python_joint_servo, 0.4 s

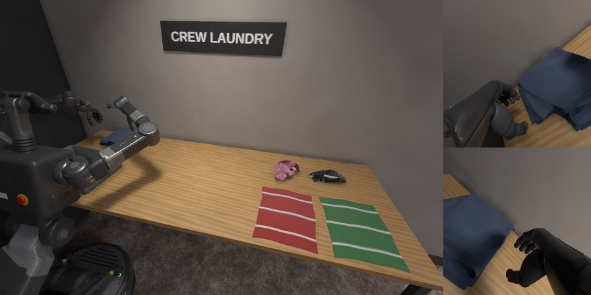R joints 114 31 -81 89 -109 82 -128, 620 -105 175, 1 0 -100, 99 11 1, 49, tips 15 15 124, 21 79 125, 4 79 125, -12 79 122, -28 82 109. L joints 126 42 -97 92 81 -71 47, 619 186 175, 1 0 -100, -100 10 -1, 50, tips 15 -15 124, 21 -79 125, 4 -79 125, -13 -80 122, -28 -81 109. Torso joints 154. Base. Camera -450 -905 733, 85 17 -50, 21 -98 2
right.servo_j([1.992, 0.543, -1.407, 1.555, -1.906, 1.439, -2.233])
right.gripper.move(0.049)
right.move_thumb(0.015, 0.015, 0.124)
right.move_index(0.021, 0.079, 0.125)
right.move_middle(0.004, 0.079, 0.125)
right.move_ring(-0.012, 0.079, 0.122)
right.move_little(-0.028, 0.082, 0.109)
left.servo_j([2.195, 0.733, -1.700, 1.606, 1.415, -1.245, 0.822])
left.gripper.move(0.050)
left.move_thumb(0.015, -0.015, 0.124)
left.move_index(0.021, -0.079, 0.125)
left.move_middle(0.004, -0.079, 0.125)
left.move_ring(-0.013, -0.080, 0.122)
left.move_little(-0.028, -0.081, 0.109)
torso.move(0.154)
base.move(0.000, 0.000, 0.000)

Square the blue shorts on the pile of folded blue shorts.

right.servo_j([1.949, 0.680, -1.421, 1.903, -2.030, 1.421, -2.034])
right.gripper.move(0.050)
right.move_index(0.021, 0.079, 0.126)
right.move_ring(-0.012, 0.080, 0.122)
right.move_little(-0.028, 0.081, 0.109)
left.servo_j([2.188, 0.862, -1.716, 1.946, 1.240, -1.218, 1.060])
left.gripper.move(0.049)
left.move_middle(0.004, -0.080, 0.125)
left.move_ring(-0.013, -0.079, 0.122)
torso.move(0.157)
